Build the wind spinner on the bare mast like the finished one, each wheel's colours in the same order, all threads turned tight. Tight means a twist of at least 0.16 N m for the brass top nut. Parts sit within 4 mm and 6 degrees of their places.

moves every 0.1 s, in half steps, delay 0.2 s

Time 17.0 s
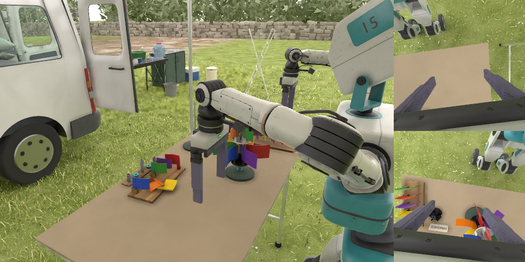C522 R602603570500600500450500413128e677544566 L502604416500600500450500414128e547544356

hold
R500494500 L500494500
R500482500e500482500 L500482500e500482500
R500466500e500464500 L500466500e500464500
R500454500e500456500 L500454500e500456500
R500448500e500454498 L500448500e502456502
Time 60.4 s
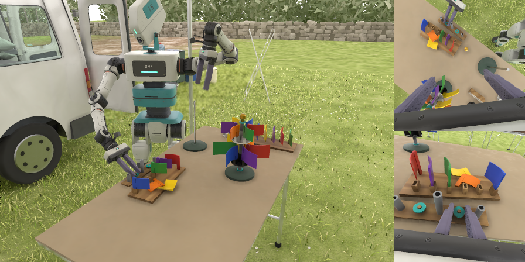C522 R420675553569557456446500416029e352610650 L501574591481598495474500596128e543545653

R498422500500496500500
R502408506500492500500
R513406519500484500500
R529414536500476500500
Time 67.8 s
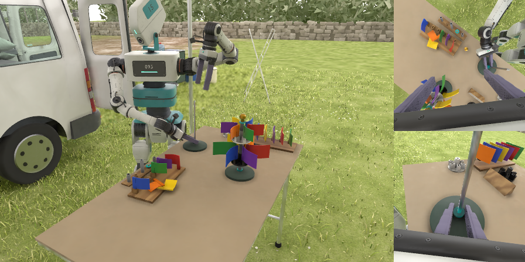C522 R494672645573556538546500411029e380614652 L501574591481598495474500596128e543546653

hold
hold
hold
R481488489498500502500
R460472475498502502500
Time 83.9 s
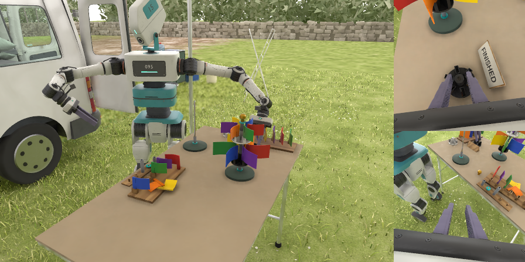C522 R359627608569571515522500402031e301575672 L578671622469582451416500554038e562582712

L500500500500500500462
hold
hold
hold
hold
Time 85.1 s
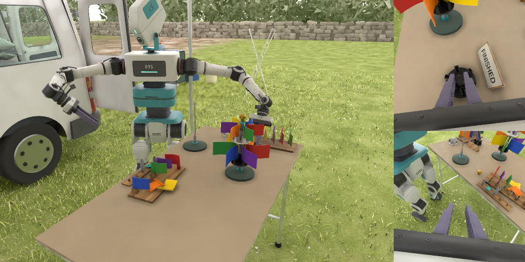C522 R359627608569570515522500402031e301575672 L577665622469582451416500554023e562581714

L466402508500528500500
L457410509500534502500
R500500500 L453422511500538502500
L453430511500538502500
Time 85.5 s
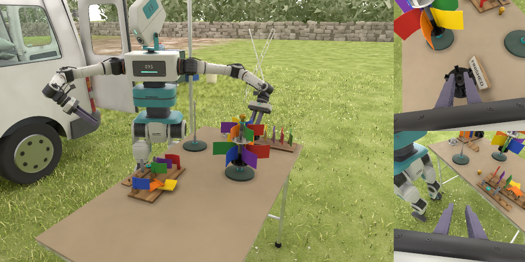C522 R359627608569570515522500402031e301575672 L570644624461582458428500569023e562578718

L451436511500538502500
L447442512500538500500e503498484
L445446512500536500500e503498484
L443446514500536502500e504496478
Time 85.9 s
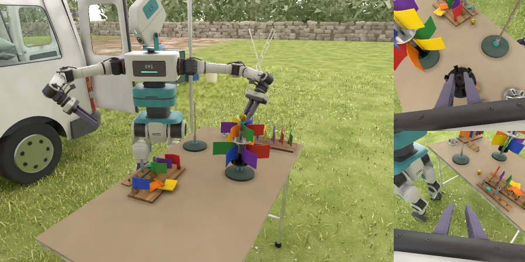C522 R359627608569570515522500402031e301575672 L559630627450582472451500587023e562576715

L441450516500538502500
L439452516500538500500
L435454516500536500500
L435456516500536502500
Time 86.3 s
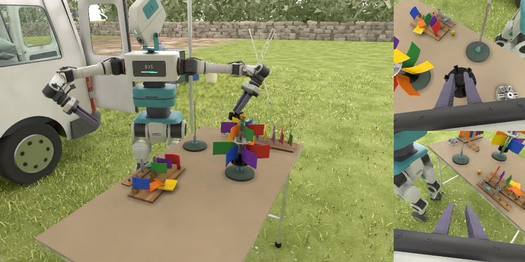C522 R359627608569571515522500402031e301575672 L548620630445582485474501597023e563576712

L435456516502536502500
L435458516502536502500
L433458517500536500500
L431460519500538500500
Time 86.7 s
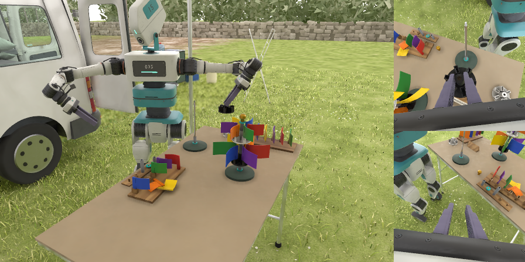C522 R359627608569571515522500402031e301575672 L534610634443582501501500600023e564573706

L431460519500538502500
L433462517500536502500
L433464517500536502500
L431466517500536502500
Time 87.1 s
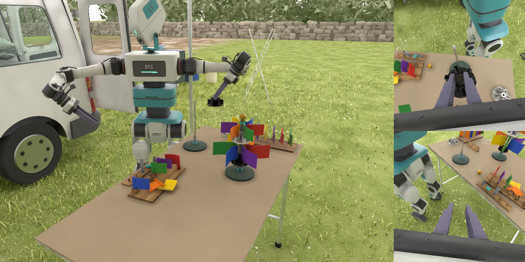C522 R359627608569571515522500402031e301575672 L517600638446582519533500594023e564569695

L431468517500536500500
L433472517500536500500
L435480516500536502500e484474447
L439490516502534502500e485474451
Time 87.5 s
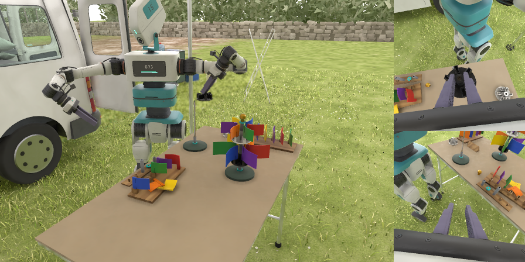C522 R359627608569571515522500402031e301575672 L501593642454583533559500581023e562565683

L455510511500524502500
L472530508500514502500
L488524503
hold
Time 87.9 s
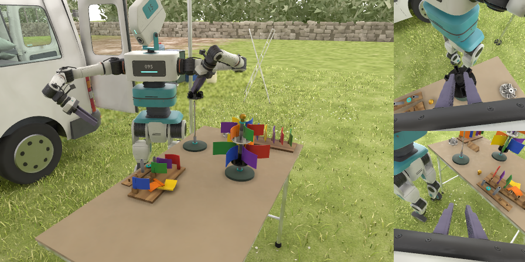C522 R359627608569570515522500402031e301575672 L491595645461582542573500568023e559561675

L500500500500500500500
hold
hold
L502502498
L502506498
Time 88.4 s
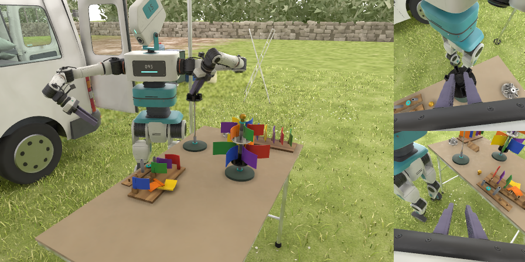C522 R359627608569570515522500402031e301575672 L491596645461582542574500568023e559562675

L502510498
L500510498
L500510500
L500510500
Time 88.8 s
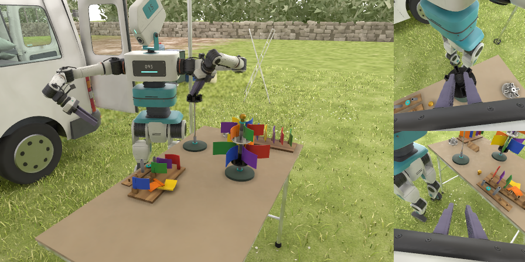C522 R359627608569570515522500402031e301575672 L491598644461582542574500568023e559562675

L500508500
L500508500
L500510500
L500510500
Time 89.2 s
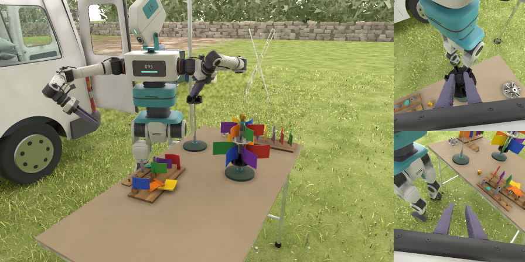C522 R359627608569570515522500402031e301575672 L491600644461582542574500568023e559563675

hold
hold
hold
L500524500
L500550500
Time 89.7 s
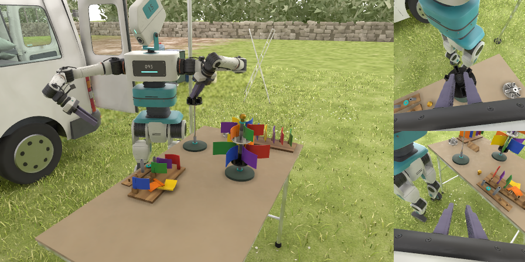C522 R359627608569570515522500402031e301575672 L491601644461582542574500568023e559563676

L500572500
L500584500
L502590500
L502592500
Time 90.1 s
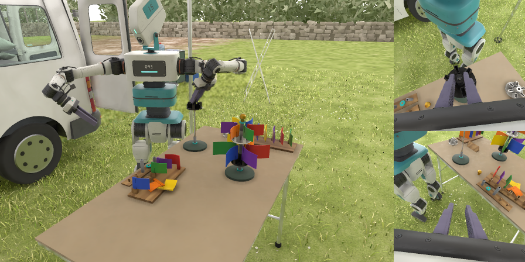C522 R359627608569571515522500402031e301575672 L491614644461582543574500568023e560566677

L500592500
L500590500
L500590500e497508486
L500586500e497506486
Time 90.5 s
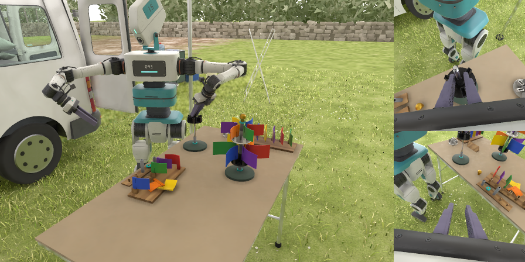C522 R359627608569571515522500402031e301575672 L491634644461581543574500568023e560569676

L500572500e495508484
L500554500
L500528500
L500508500
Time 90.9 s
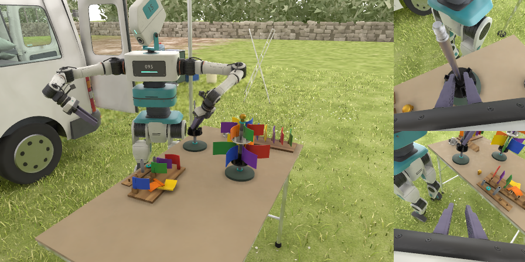C522 R359627608569571515522500402031e301575672 L491652644461581543574500568023e558571673

hold
hold
L500500500500500500515
hold
hold
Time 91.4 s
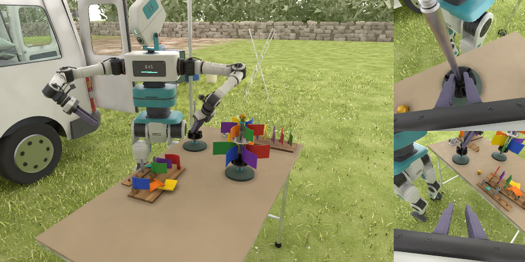C522 R359627608569570515522500402031e301575672 L491654644461582542574500568023e558571672

hold
hold
hold
L515488485
L528478464500498500500
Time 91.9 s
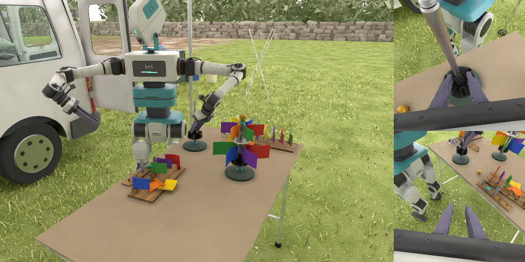C522 R359627608569570515522500402031e301575672 L491654644461582542574500568038e558571672

L520474439500490500500
L501472420500482500500
L474476414500474498500
L450484419500468498500
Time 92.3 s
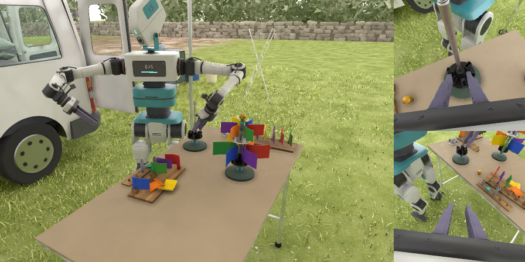C522 R359627608569571515522500402031e301575672 L495650637459582541571500570038e557571671

L437490426500464500500
L433494430498464500500e477496461
L431496435498466500500e475492462
L428496437498466500500
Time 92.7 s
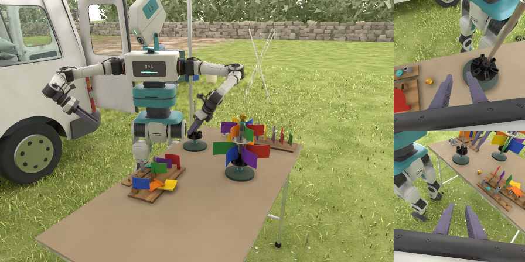C522 R359627608569571515522500402031e301575672 L483646617450582529550499586038e551570659

L428498437498464500500
L428498439498464500500
L428498439500466500500
L428498439500466500500
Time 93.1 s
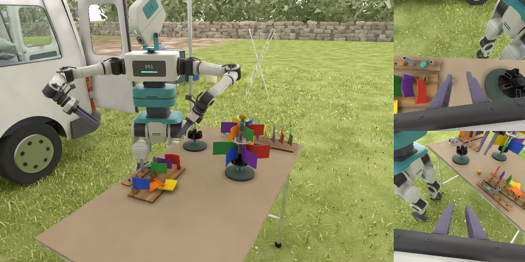C522 R359627608569571515522500402031e301575672 L467645602445582515526500597038e545570651

L428498439498464500500
L428498439498464500500e459490463
L430500439498466500500e451484461
L430502439498466500500
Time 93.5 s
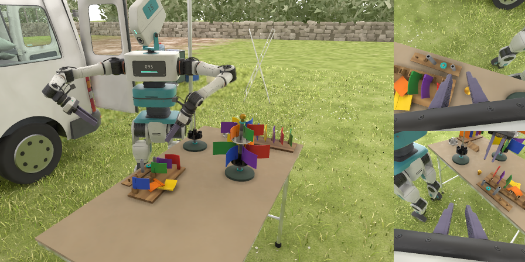C522 R359627608569571515522500402031e301575672 L451645589443582500499499600038e536569642

L430506439498464500500
L430510439498464500500
L432520441498466500500
L438530444500468500500
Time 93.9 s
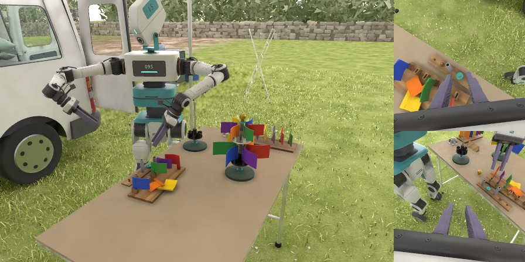C522 R359627608569571515522500402031e301575672 L435646575445582485473500596038e522566633

L459540461500478500500
L481542479498488500500
L495528492
hold
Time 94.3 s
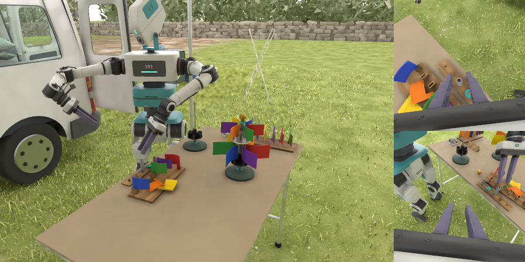C522 R359627608569571515522500402031e301575672 L423653565449582475455499589038e509568627

hold
hold
L502516500500500500493
L502534500
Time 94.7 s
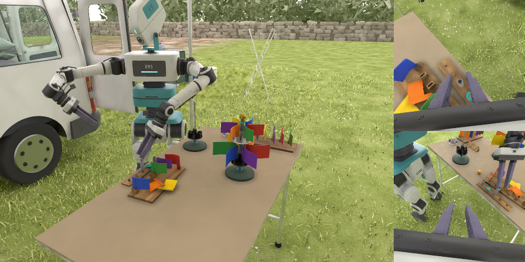C522 R359627608569570515522500402031e301575672 L423655565449582473454500589038e509569627

L500548500
L500552498
L500548500
L500536500
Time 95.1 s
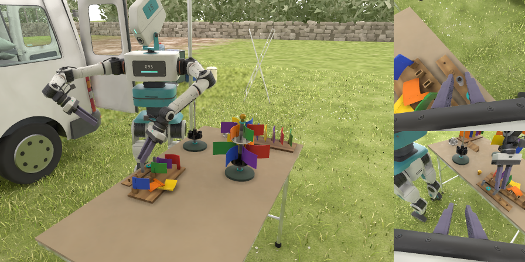C522 R359627608569571515522500402031e301575672 L423665564449582474454500589031e507575627

L500520500
L500506500
hold
hold
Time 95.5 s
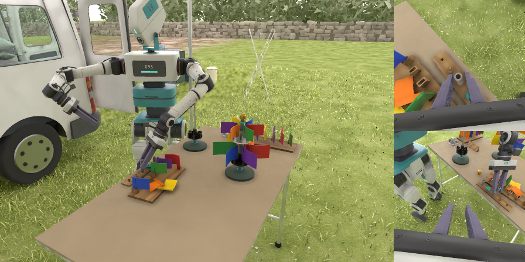C522 R359627608569570515522500402031e301575672 L423670564449582473454500589031e506579627

L500500500500500500469
hold
hold
hold
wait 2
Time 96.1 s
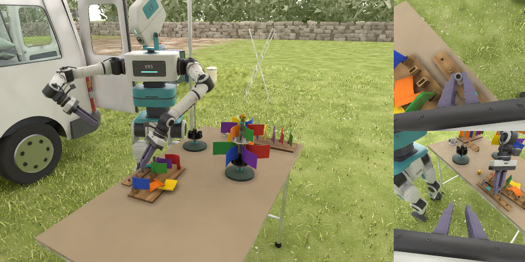C522 R359627608569570515522500402031e301575672 L423670564449582473454500589017e506579627

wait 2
L500476500e500476496
L502448502e512456499
L511426511500506500500
L522416527500512500500
L531416540502520500500
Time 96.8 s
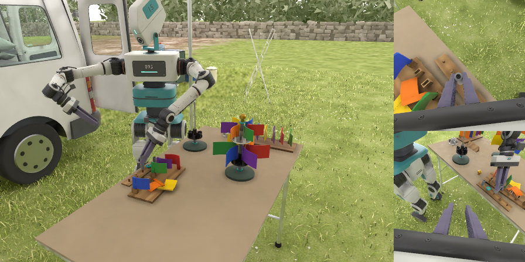C522 R359627608569570515522500402031e301575672 L424660565449582474455500589017e509571627

L540422551502524500500
L546428559502528500500
L548434563500530500500
L551438567502532500500
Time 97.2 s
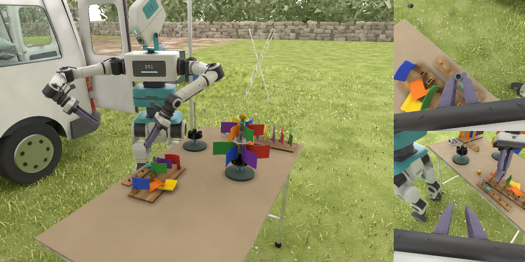C522 R359627608569570515522500402031e301575672 L431644574446582481468501595016e520565632

L555440568502534500500
L555444568502534500500
L555446570502534500500e547488543
L557446570502534500500e543484545
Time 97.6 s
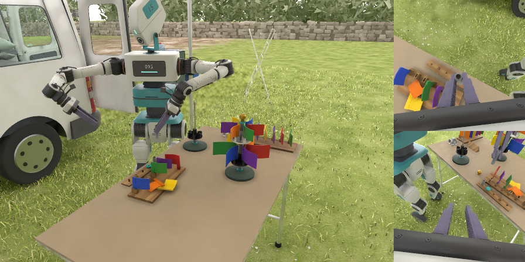C522 R359627608569570515522500402031e301575672 L444629591443582496494501600016e537561644

L559444570502534500500
L559446572502534500500
L559444570502534500500
L559444570502534500500
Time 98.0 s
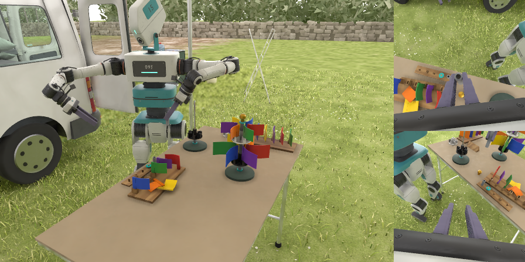C522 R359627608569570515522500402031e301575672 L457617606444582510519501598016e547559654

L559446570502534500500
L559446570502534500500
L561446572502534500500
L563448572502536500500e518494535
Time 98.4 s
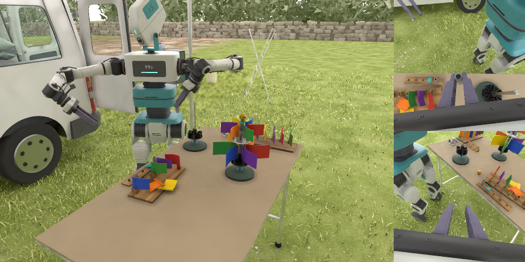C522 R359627608569570515522500402031e301575672 L470604621448582524543501591016e553559663

L563454572502536500500
L563462572502536498500
L561474568502534498500
L543500549502524500500
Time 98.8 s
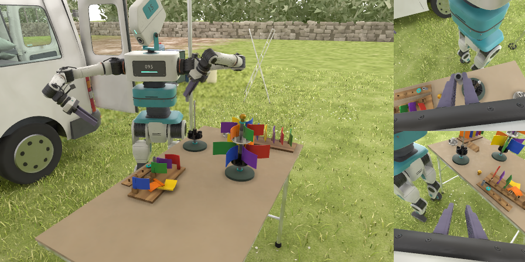C522 R359627608569570515522500402031e301575672 L482595635455582535562501579016e556558669

L524524528502514500500
L511522511
hold
L500500500500502500500
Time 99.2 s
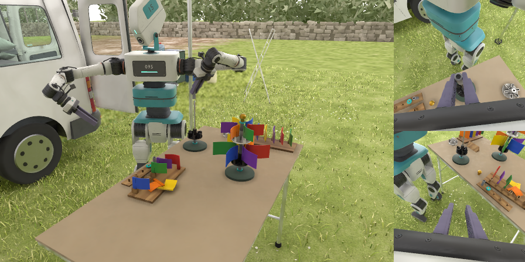C522 R359627608569570515522500402031e301575672 L490596644461582542573500568016e559561675

hold
hold
hold
L500504500
L500508500
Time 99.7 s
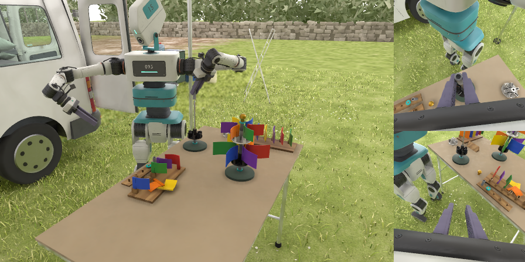C522 R359627608569570515522500402031e301575672 L491596644461582542574500567016e559561675

L502510502
L502510500
L500510500
L500510500
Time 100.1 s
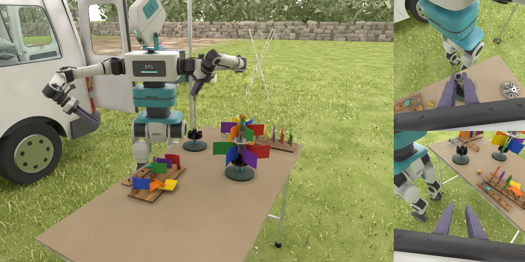C522 R359627608569570515522500402031e301575672 L491598645461582542574500567016e559561675

L500510500
L500510500
L500510500
L500508500
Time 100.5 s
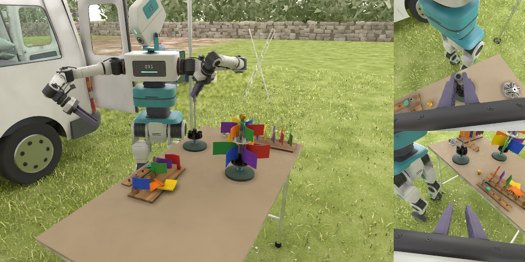C522 R359627608569570515522500402031e301575672 L491601645461582542574500568016e559562676

L500504500
hold
hold
L500522500
L500548500
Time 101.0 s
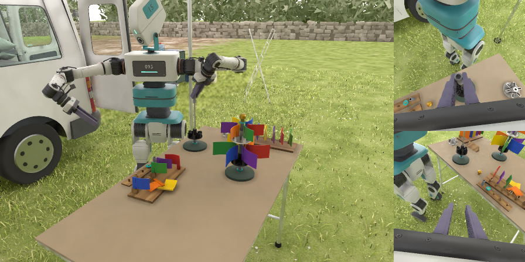C522 R359627608569570515522500402031e301575672 L491602645461582542574500568016e559562676

L500568500
L500580500
L500586500
L500588500
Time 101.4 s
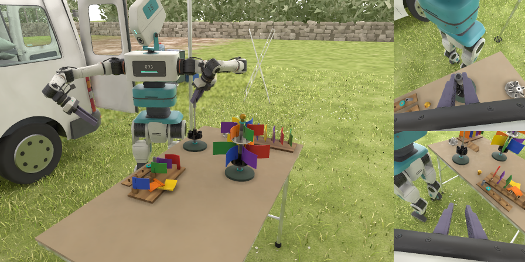C522 R359627608569570515522500402031e301575672 L491613645461582542574500567016e560565677

L500588500e498508498
L500584500e495506492
L500570500e497506492
L500552500e497506492
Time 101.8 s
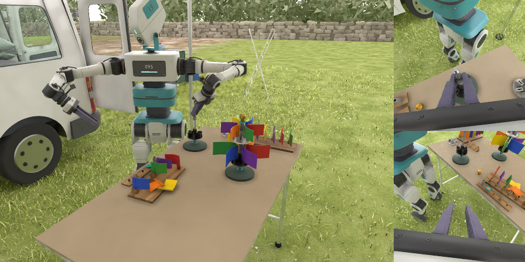C522 R359627608569571515522500402031e301575672 L491633645461582542574500567016e560568676

L500526500
hold
L500500500
hold
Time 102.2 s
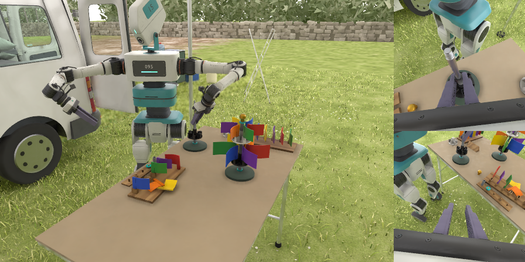C522 R359627608569571515522500402031e301575672 L491642645461582542574500567016e559568675

L500500500500500500514
hold
hold
hold
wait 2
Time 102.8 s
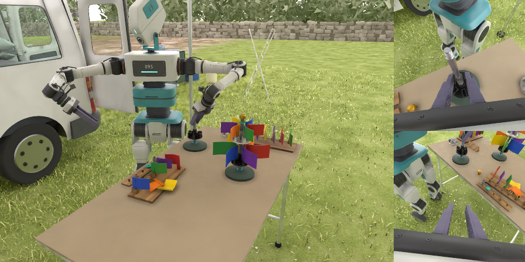C522 R359627608569570515522500402031e301575672 L491642645461582542574500567030e559568675

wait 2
L517490483
L536478465500498500500
L557474458500492496500
L577474459497484492500
L588480470495476490500
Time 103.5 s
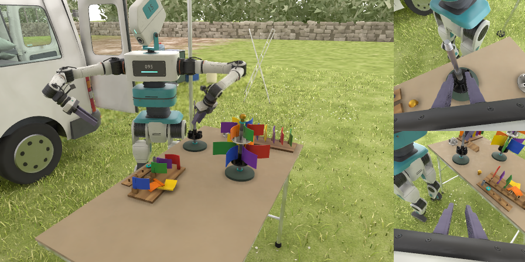C522 R359627608569570515522500402031e301575672 L496639640461582542573500569030e559568676

L589490484495470488500
L586496492495468486500
L582498498495468484500
L578500503495468484500
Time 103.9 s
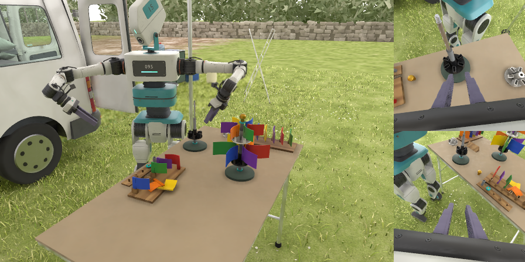C522 R359627608569570515522500402031e301575672 L515636634460586531558497582030e562569686

L575502505495468486500
L575502507495468486500e501514550
L575502507497468484500e501514546
L575504509497468484500e499514540
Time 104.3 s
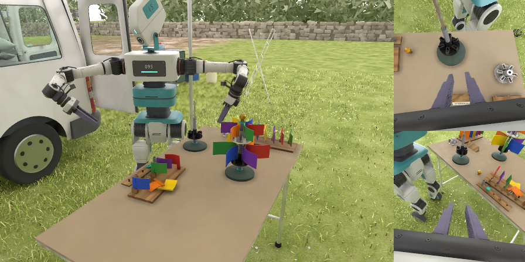C522 R359627608569570515522500402031e301575672 L533636635464591518535496594030e564571699

L575504509497470486500
L575502511499470486500
L575502511501468484500
L577504511501468484500
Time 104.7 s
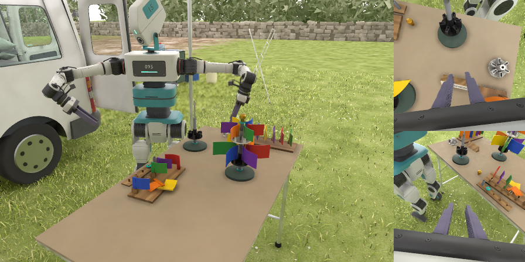C522 R359627608569570515522500402031e301575672 L550636636471595507511496599030e564573707

L577502511501468486500
L577502513501468486500e499506510
L575502511503468486500e499506508
L575502513503468486500e500502502
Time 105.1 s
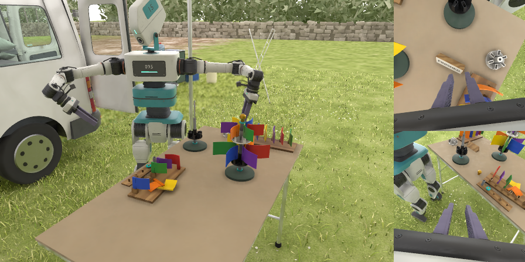C522 R359627608569570515522500402031e301575672 L565637639479598503488495599030e563573710

L577502513505468486500
L577502513507468485500
L575502513507468485500
L575502513507468485500
